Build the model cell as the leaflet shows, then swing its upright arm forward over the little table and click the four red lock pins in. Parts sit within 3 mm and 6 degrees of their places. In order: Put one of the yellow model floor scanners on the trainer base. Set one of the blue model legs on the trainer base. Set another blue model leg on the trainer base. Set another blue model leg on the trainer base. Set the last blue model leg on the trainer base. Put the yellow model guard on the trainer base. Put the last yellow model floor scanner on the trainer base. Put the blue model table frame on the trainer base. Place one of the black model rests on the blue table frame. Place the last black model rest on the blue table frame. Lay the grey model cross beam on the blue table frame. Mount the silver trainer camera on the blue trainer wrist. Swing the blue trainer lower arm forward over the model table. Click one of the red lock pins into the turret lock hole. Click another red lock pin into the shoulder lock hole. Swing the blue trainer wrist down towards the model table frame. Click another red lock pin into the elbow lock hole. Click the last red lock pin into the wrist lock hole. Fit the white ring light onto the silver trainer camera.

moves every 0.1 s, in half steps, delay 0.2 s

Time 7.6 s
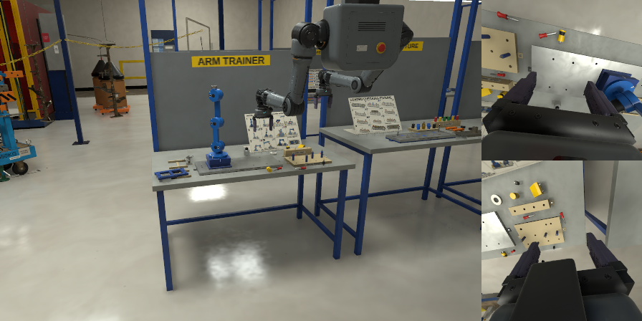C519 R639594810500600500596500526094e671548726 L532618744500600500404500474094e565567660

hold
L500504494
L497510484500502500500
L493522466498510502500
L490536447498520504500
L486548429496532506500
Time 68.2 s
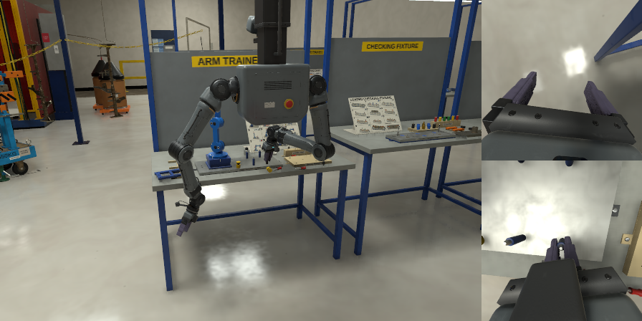C519 R540668750484594529586500550013e608628667 L414741652458588481515528595094e428612621

hold
hold
R502492498
R504480494
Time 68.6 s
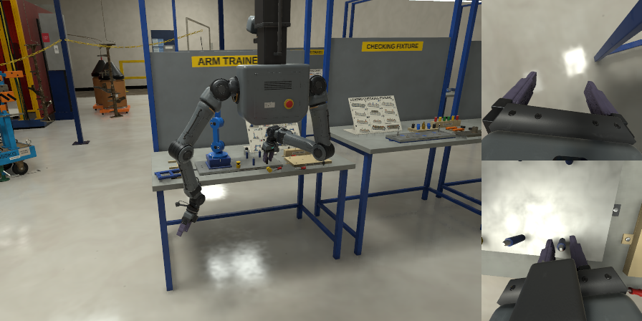C519 R540668750484595528586500550031e608628668 L414741652458588481515528595094e428612621

R509460491502500500521
R517440493502502500500
R535436511500510498500
R556450546500524494500
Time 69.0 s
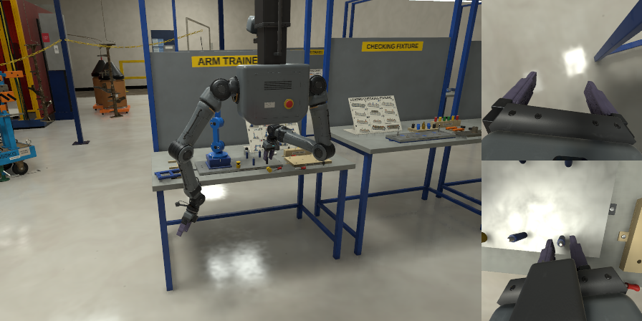C519 R541662749484594529587499550031e610628667 L414741651458588480515528595094e428612621

R570468575499534490500
R575482586497542490500
R575490588497548490500
R573496586499552492500
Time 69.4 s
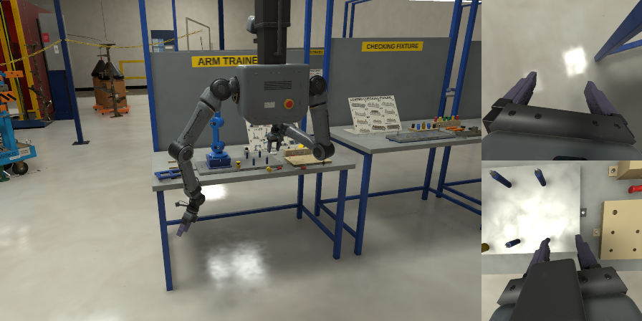C519 R554652760495595531595495532052e609628677 L414741651458588481515528595094e428612621

R571498587500556496500
R569498585498558498500
R567500583496558500500
R565502581496558504500
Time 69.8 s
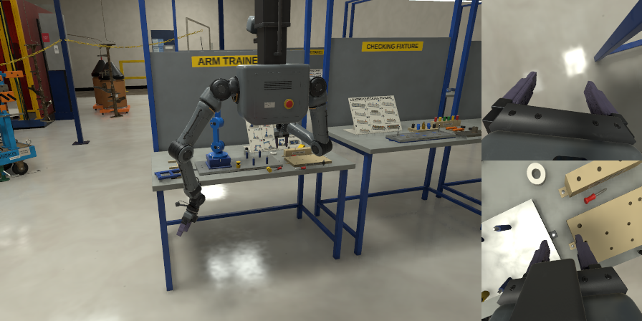C519 R570651779511595528599491492052e610626694 L414741651458588481515528595094e428612621

R563504581497558508500
R563504581497558510500
R563506583495556512500
R563508585493552515500
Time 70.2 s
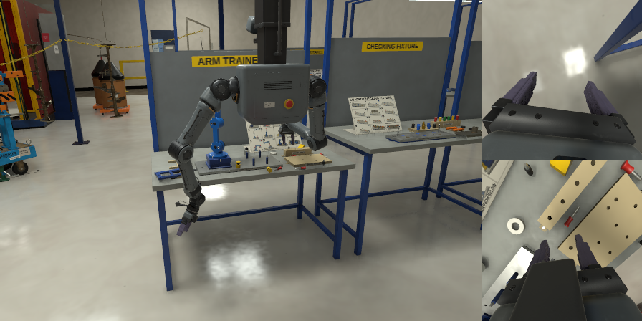C519 R584652797517597518586494450052e605622709 L414741651458588481515528595094e428612621

R561510585493548517500
R561514585493544517500
R557522582493536517500
R550532574495528514500
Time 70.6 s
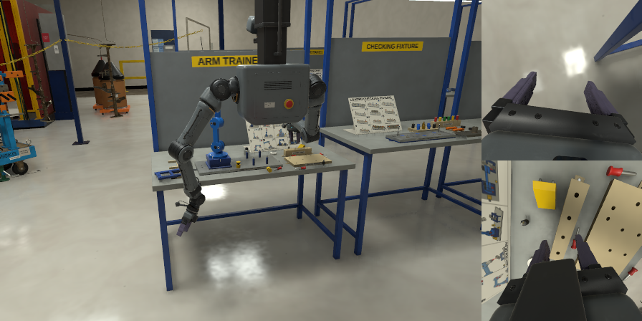C519 R597654816510599506561499421052e598613727 L414741652458588481515528595094e428612621

R536536553497518510500
R520532530498510504500
R509522513
R502510504
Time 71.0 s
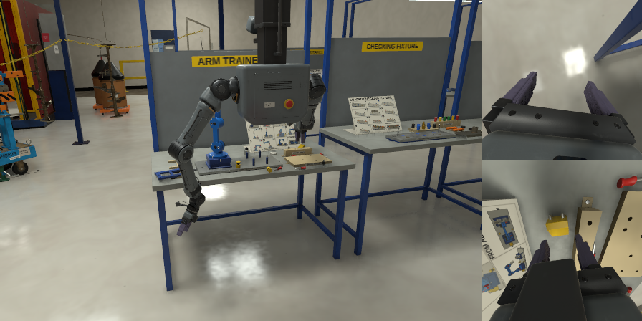C519 R606660829501600501545500411052e596601740 L414741652458588481515528595094e428612621

hold
hold
hold
hold
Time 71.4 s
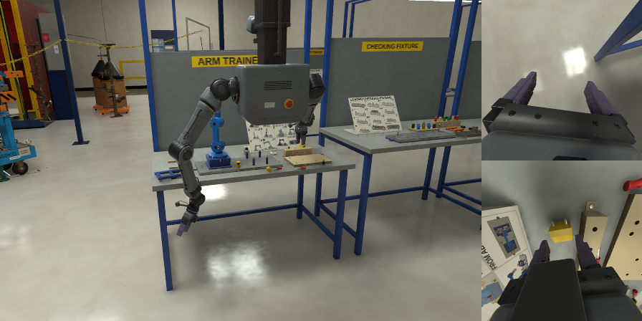C519 R607663831501600501544500410052e596599742 L414741651458588481515528595094e428612621

R500512500
R502526500
R502536500
R500540500
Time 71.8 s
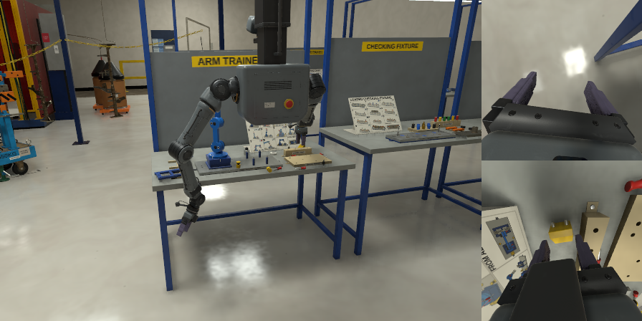C519 R608666831501600501544500410052e596598742 L414741652458588481515528595094e428612621

R500536500
R500528500
R502516500
hold
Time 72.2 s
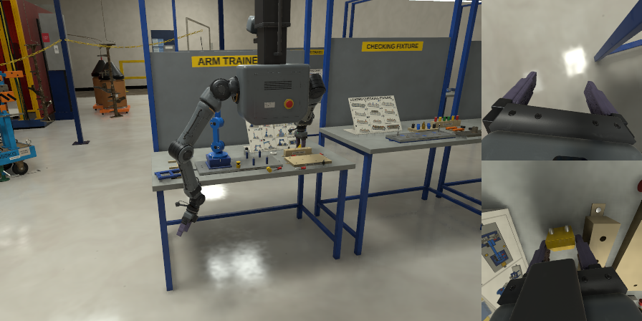C519 R608673831501600501544500410052e596596744 L414741652458588481515528595094e428612621

R500500502
R500500500500502500460
R500498500500502500460
R500500500500500500460
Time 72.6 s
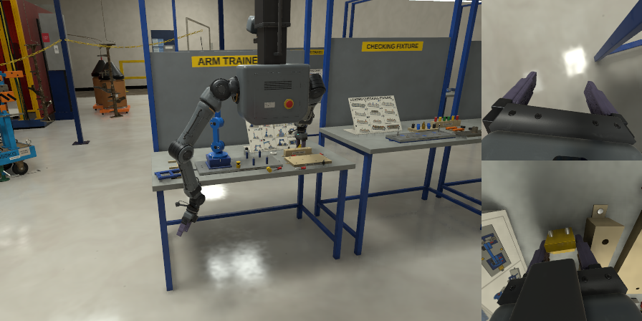C519 R608674831501600501543500410052e596596744 L414741652458588481515528595094e428612621

hold
R500500500500500500490
R500500500500500500490
R500500500500500500490
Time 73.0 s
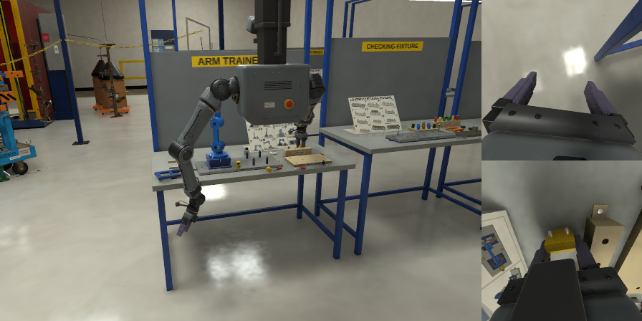C519 R608674831501600501543500410049e596596744 L414741652458588481515528595094e428612621

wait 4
R500488500
R500474504502500500500
R506458520508502499500
R517450537518506501500
R542456549534512501500
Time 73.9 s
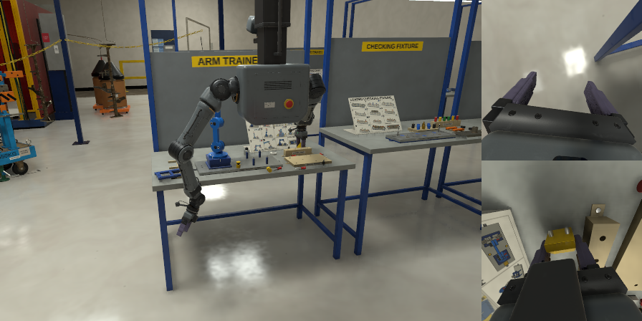C519 R608669833501600503543503410049e596597743 L414741651458588480515528595094e428612621

R566472547542518501500
R585488513534522499500
R595498478520524500500
R588508449492524503500
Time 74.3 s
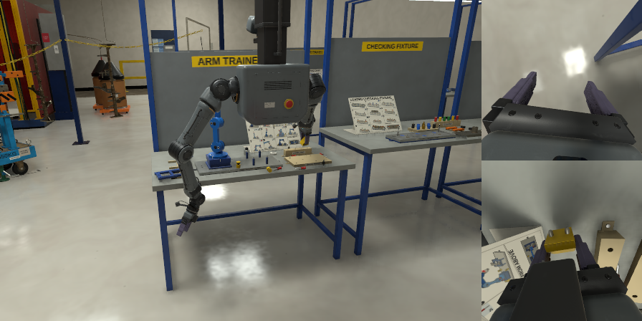C519 R621662841502596528531526409049e598603738 L414741652458588480515528595094e428612621

R575514432468524507500
R559520431460520507500
R545528436462514507500
R528528454474508504500
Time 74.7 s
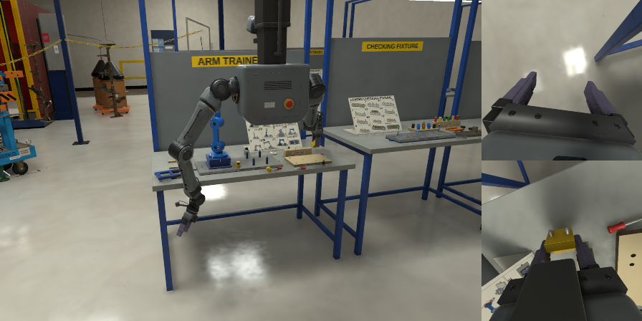C519 R638665828503599513514512402049e606603737 L414741652458588481515528595094e428612621

R514522475488504501500
R503512490
R500504498
hold
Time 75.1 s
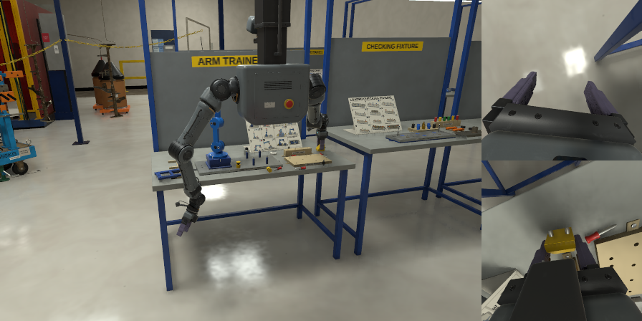C519 R642670821501600501510500401049e610601738 L414741651458588481515528595094e428612621

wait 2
R500500500
R500502500500500502500
R500506500498500504500
R500510500498500506500
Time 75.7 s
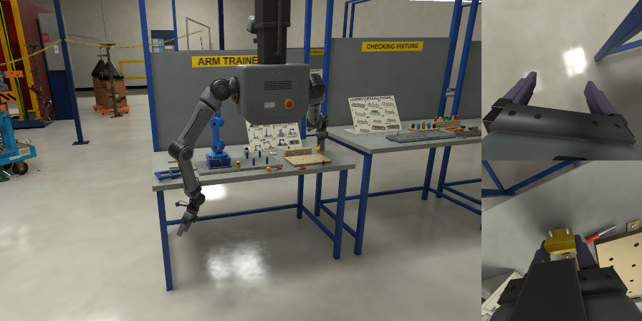C519 R642670821501600501510501401049e610600738 L414741651458588480515528595094e428612621

R500512500
R500514500500500502500
R500514498
R500508500
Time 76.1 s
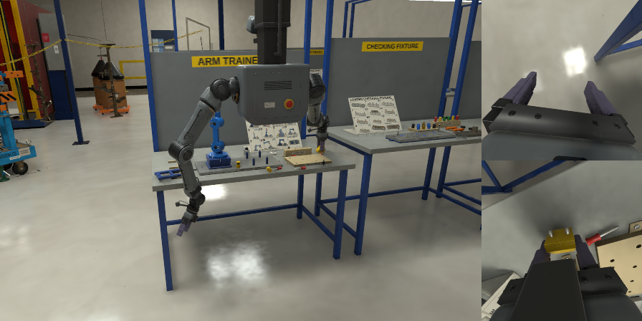C519 R642673821498600500510500401049e610598740 L414741651458588481515528595094e428612621

hold
hold
hold
R500502498500500502513
hold
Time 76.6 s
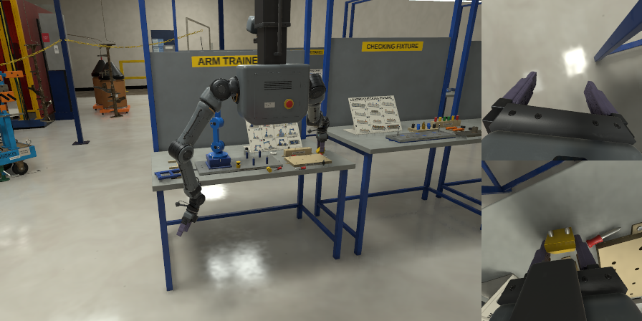C519 R642674821498600500510500401049e610598740 L414741652458588481515528595094e428612621

R498502498500500500500
hold
hold
hold
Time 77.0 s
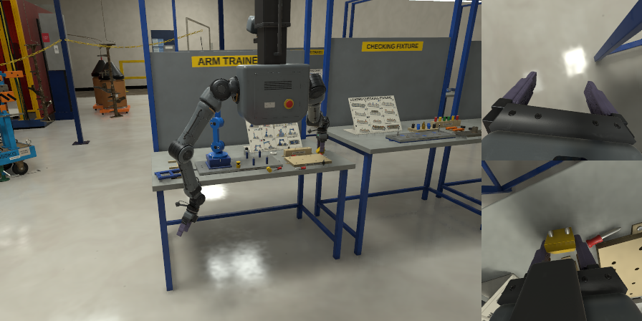C519 R642674821497600500510500401062e610599740 L414741652458588481515528595094e428612621

R502492502
R500478502
R502458502500498498506
R504436502500496498500
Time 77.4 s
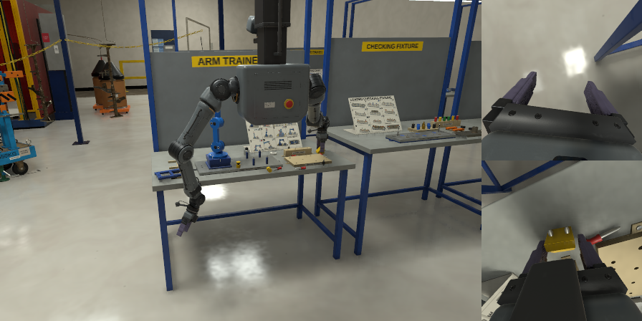C519 R642673821497600500510500401062e610599740 L414741652458588481515528595094e428612621

R512434503500482494500
R520448504499460490500
R523464506499446486500
R523472506497444484500
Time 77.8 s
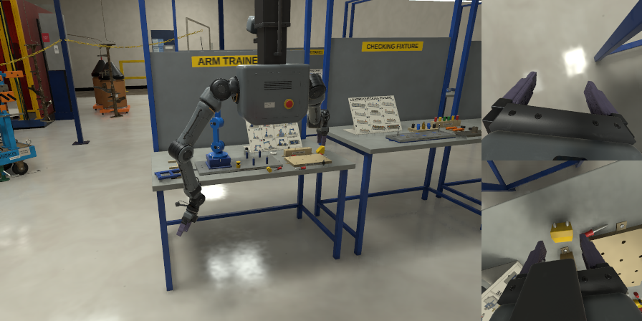C519 R644660821501600500521500402068e611601738 L414741652458588481515528595094e428612621

R523476506495444484500
R523478506495442486500
R523480506495442486500
R521482506493444487500
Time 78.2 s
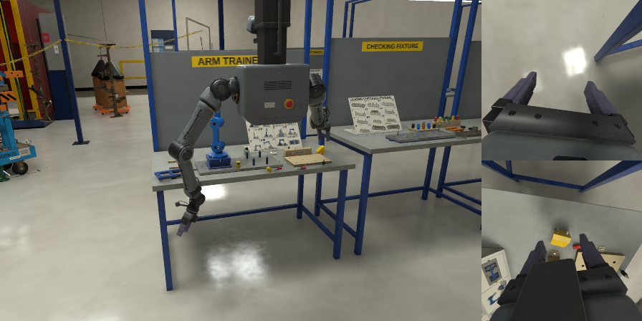C519 R648654823513599500560493420068e615601736 L414741652458588481515528595094e428612621

R517484507491446487500
R513484507491444487500
R504488504489444485500
R498494502487444485500
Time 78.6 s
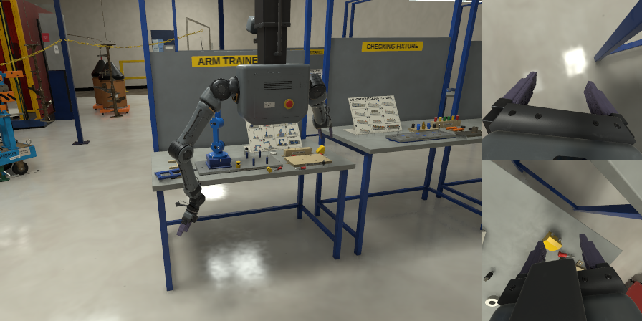C519 R653649825524597503589480458068e620600735 L414741652458588481515528595094e428612621

R492500501485446487500
R488506499485446487500
R484510497483446487500
R484512495483446487500
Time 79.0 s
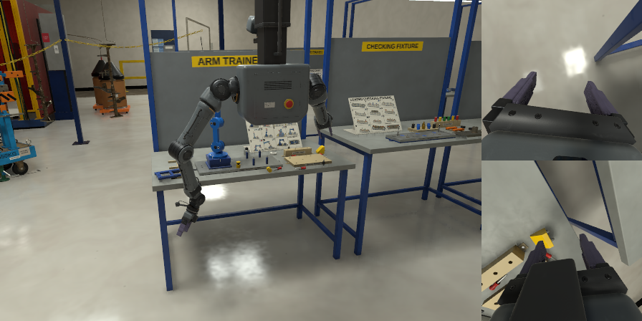C519 R651649825533594504594467501068e622601733 L414741652458588481515528595094e428612621

R484512497481446487500
R484512497479448486500
R482512497479448486500
R482514495477448488500
